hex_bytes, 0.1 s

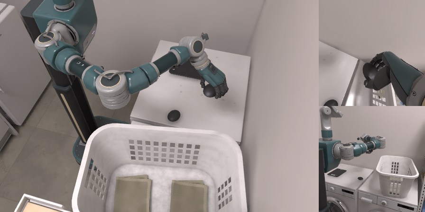R 209 871 684, -1 100 -2, 90 0 -43, 57, tips 15 11 124, 21 83 126, 4 84 125, -12 78 122, -28 79 109. Camera 1194, 0 82 57, 100 0 0

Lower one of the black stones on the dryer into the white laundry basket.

6E18327DD80880783C906800800800800800800800800800800800800800800800
